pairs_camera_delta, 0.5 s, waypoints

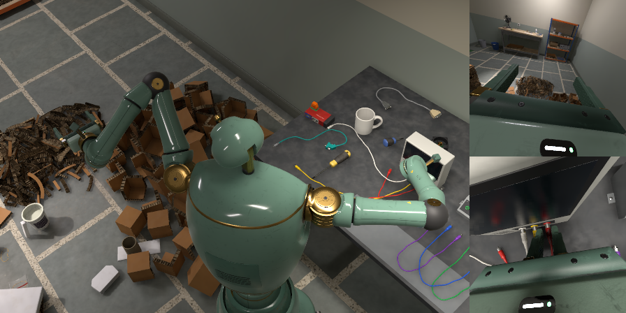R 730 93 1857, 49 25 83, 63 56 -54, 17. L -559 -116 1653, -61 -52 60, 79 -51 35, 110. Base. Camera 2421, -11 -63 -77

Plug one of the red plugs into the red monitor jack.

R: position x=-26 y=-13 z=-63 rotation rx=+0.5 ry=+0.2 rz=-0.6 grip=+4 | L: position x=+0 y=+0 z=+0 | base forward=+0 left=+0 turn_left=+0.0
